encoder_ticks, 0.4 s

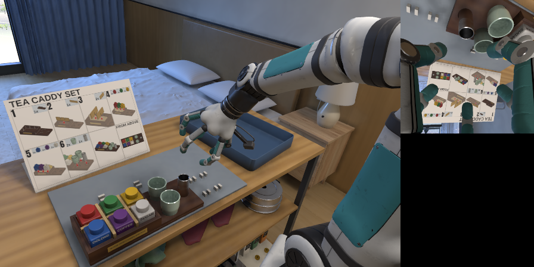R joints 35 -13 132 34 45 -102, 456 -161 227, 50 12 -86, 58 69 44, 91, tips 0 -54 146, 50 -17 147, 31 43 146, -31 43 147, -50 -17 147. Torso joints 605. Camera 89 378 651, 48 -72 -51, -80 -59 8
2451,1900,3549,2431,2556,887,91,0,-54,146,50,-17,147,31,43,146,-31,43,147,-50,-17,147,605

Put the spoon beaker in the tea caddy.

2465,1870,3530,2409,2607,909,125,0,-72,146,68,-22,147,42,59,147,-42,58,147,-68,-22,147,605
